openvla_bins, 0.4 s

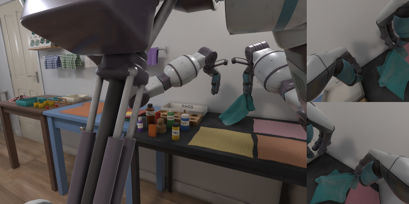R 544 -61 958, 7 96 28, 46 -28 84, 0, tips 22 51 152, 31 68 154, 6 64 153. L 386 -69 1040, 7 96 28, -54 28 -80, 9, tips 21 -43 153, 30 -71 155, 5 -72 155. Base. Camera 1120, -1 -98 -21

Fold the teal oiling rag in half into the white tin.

128 128 128 128 128 128 0 128 128 128 128 128 128 128 128 128 129 151 132 122 130 127 129 128 138 127 127 118 127 128 116 127 128 128 128
